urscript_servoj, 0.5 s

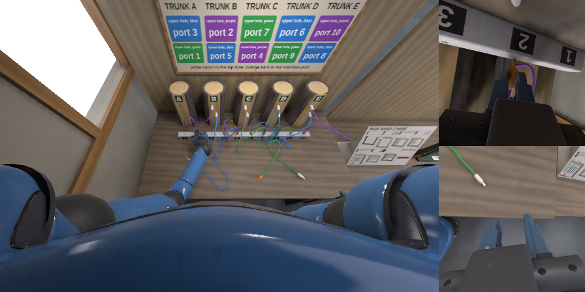R joints 86 -5 130 30 -106 -90, 210 -549 1095, 50 -22 -84, 19 -91 36, 36. L joints -21 8 70 -59 -41 -106, 628 144 929, 82 30 -49, -34 94 0, 15. Torso joints 831. Base. Head 0 62. Camera 95 0 1738, 47 0 -88, 0 -100 0
servoj([1.5035, -0.0957, 2.2770, 0.5248, -1.8450, -1.5669]) # right
rq_move(157) # right
servoj([-0.3606, 0.1423, 1.2169, -1.0290, -0.7240, -1.8440]) # left
rq_move(215) # left
set_torso([0.831])
set_base([0.000, 0.000, 0.0000])
set_head([0.0004, 1.0813])

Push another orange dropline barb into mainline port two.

servoj([1.5023, -0.0961, 2.2777, 0.5242, -1.8449, -1.5661]) # right
servoj([-0.3580, 0.1478, 1.2005, -1.0272, -0.7168, -1.8433]) # left
rq_move(255) # left
